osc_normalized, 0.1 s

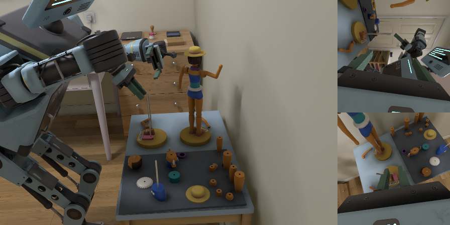R 427 -27 240, 62 -8 -78, -13 -99 0, 24. L 442 271 243, -12 -99 -6, -22 -4 97, 110. Base. Camera 595 -1066 741, -6 87 -49, 100 4 -5

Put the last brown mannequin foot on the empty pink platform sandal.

[0.081, -0.114, -0.039, 0.008, 0.001, -0.055, 0.56, 0.000, 0.000, 0.000, 0.000, 0.000, 0.000, -1.00, 0.000, 0.000, 0.000]
